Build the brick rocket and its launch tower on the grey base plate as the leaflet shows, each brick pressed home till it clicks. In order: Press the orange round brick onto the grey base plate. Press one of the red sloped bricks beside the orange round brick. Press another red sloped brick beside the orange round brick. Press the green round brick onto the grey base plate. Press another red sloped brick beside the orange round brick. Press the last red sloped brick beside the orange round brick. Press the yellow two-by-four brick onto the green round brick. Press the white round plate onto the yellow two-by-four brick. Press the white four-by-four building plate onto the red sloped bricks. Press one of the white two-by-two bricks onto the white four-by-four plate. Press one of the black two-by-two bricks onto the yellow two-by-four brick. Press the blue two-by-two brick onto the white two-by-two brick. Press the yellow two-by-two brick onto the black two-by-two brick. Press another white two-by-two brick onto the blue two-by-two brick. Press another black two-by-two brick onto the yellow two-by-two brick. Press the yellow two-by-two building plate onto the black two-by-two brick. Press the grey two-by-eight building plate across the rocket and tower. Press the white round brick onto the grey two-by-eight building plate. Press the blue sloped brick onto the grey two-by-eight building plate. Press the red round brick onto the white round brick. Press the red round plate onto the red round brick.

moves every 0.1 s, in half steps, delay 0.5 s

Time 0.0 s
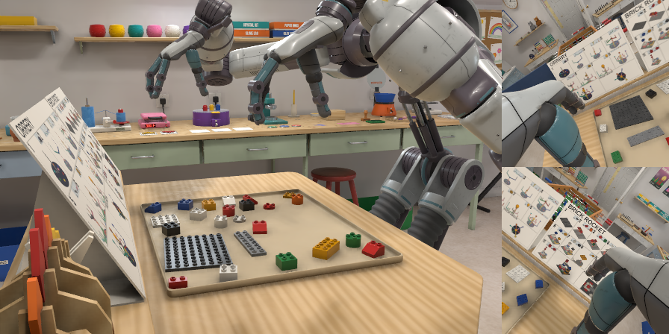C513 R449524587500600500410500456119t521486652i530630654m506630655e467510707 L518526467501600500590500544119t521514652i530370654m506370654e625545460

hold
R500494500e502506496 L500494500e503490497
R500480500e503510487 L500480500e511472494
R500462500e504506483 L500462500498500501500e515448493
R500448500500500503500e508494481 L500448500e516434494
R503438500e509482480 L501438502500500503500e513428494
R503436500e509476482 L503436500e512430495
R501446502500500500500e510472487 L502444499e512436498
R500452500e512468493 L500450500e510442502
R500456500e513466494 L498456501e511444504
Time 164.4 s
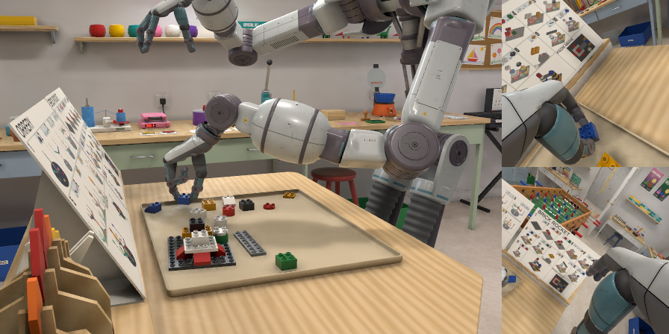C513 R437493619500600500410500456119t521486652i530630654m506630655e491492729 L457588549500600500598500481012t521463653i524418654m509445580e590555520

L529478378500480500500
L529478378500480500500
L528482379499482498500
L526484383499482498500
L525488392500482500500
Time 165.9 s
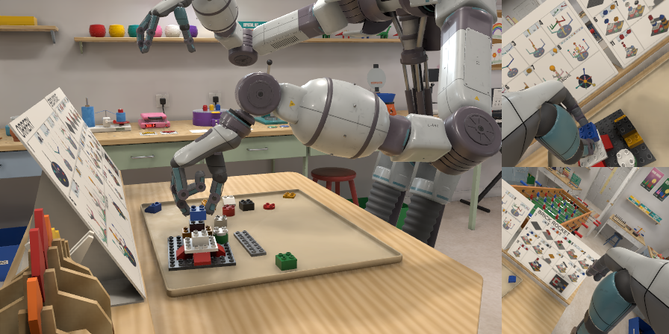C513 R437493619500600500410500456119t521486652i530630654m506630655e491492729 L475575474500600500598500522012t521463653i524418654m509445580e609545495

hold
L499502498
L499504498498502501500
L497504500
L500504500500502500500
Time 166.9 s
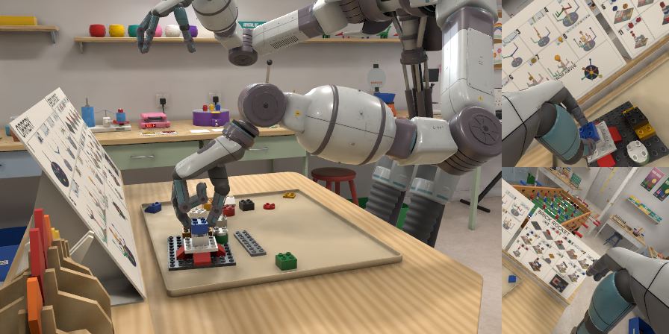C513 R437493619500600500410500456119t521486652i530630654m506630655e491492729 L476579470499600500597501523012t522464653i524418654m508444579e610545495

L500504500
L500510500
L500516500
L498522501
L498526501
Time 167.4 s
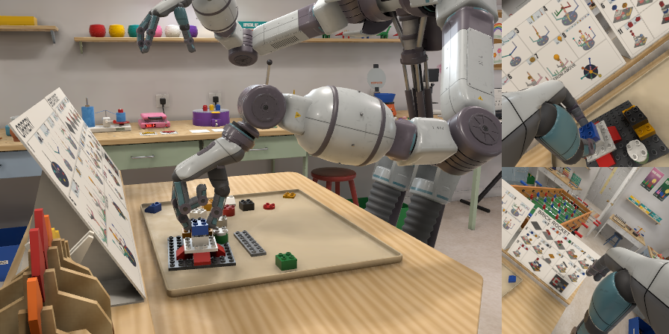C513 R437493619500600500410500456119t521486652i530630654m506630655e491492729 L476580470500600500597501523012t522464653i524418654m508444579e610545495

L500522500
hold
Lt502477493
hold
hold
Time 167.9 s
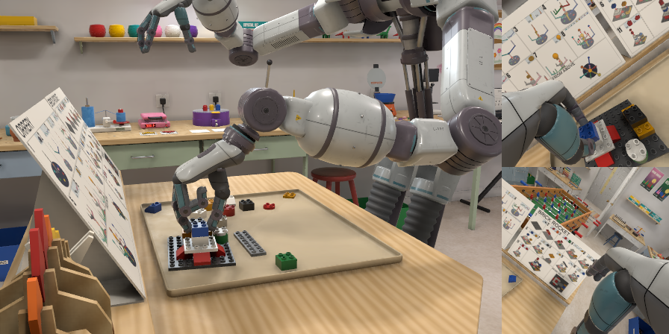C513 R438493619500600500410500456119t521486652i530630654m506630655e491492729 L476581470499600500597501523012t522464653i524418654m508444579e610545496

L500510500
L500500500500500500500t501483495i502517495
L500498500t501494499i501506499
Lt500501500i501500500
Li500499500
hold
Lt500501500
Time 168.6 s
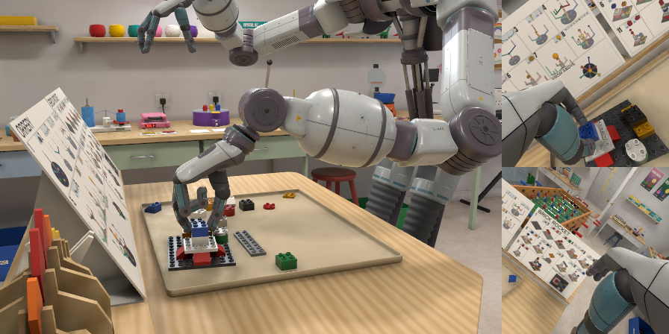C513 R438494619500600500410500456119t521486652i530630654m506630655e491492729 L476581470499600500597501523012t522463653i523418654m508444579e610546495

L500498500i500500499
L500488500t500504500i500497500
L501474502i499496500
L500462510500506500500t500504500m500501502
L500462526500514500500t500503500m500501507
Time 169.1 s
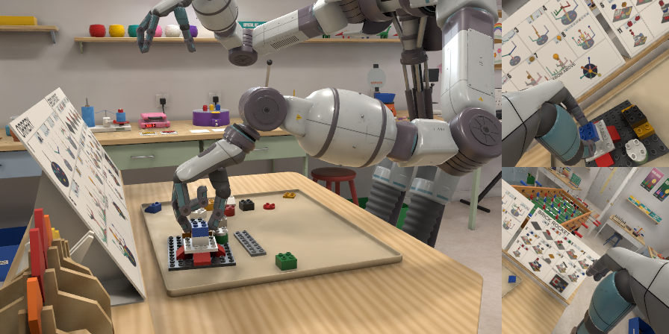C513 R437493619500600500410500456119t521486652i530630654m506630655e491492729 L476581470499600500597501523016t522466653i523416655m508444579e610546495

L496480552500528500500m500500507
L494504580502542499500t500502500m500500507
L493520604502554499500m500501506
L493520617502560499500
L493524624502564499500m500500504
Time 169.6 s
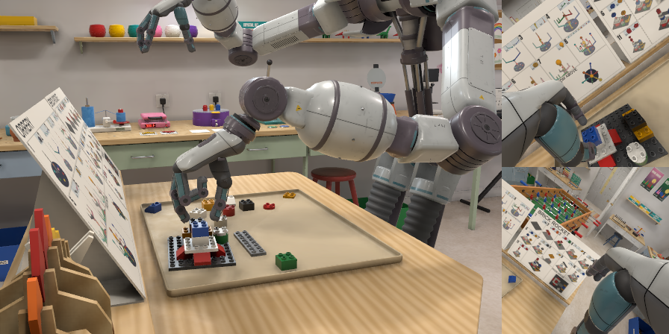C513 R437493619500600500410500456119t521486652i530630654m506630655e491491729 L476574472498600499598502519022t521471653i522412654m509445582e610544494

L493524627502566499500
L493524627502568499500m500500502
L493524627502566499500
L494522622502564499500
L493522614502560499500
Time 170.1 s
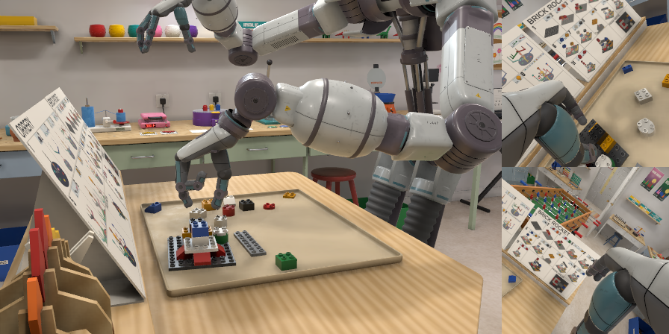C513 R437493619500600500410500456119t521486652i530630654m506630655e491492729 L474577498499600500596501474024t521472653i522411654m509446591e607544494

L494518603502554499500
L495516592502548499500
L498514577502540499500
L498512567500534497500
L498512554500528497500
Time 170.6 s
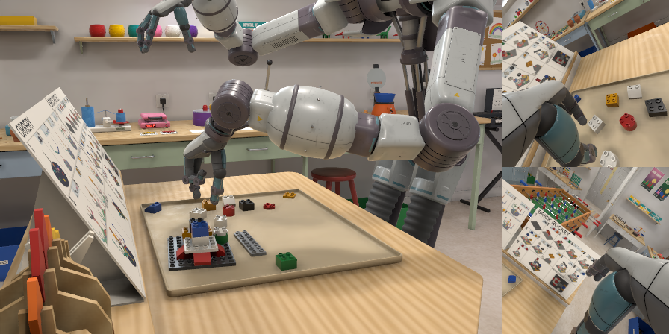C513 R437493619500600500410500456119t521486652i530630654m506630655e491492729 L472583528500600500568500426024t521473653i522411654m509446593e596544499

L496508542500522500500
L499506524500514500500
hold
hold
hold
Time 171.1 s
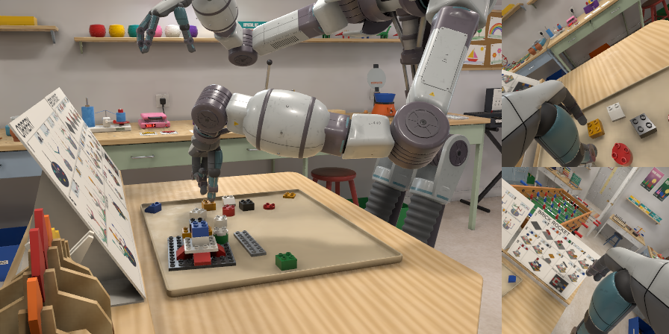C513 R437493619500600500410500456119t521486652i530630654m506630655e491492729 L471586547501600500539500408024t521473653i522411654m509446593e585543505

hold
L500510500
L500520500
L500530500
L500530500
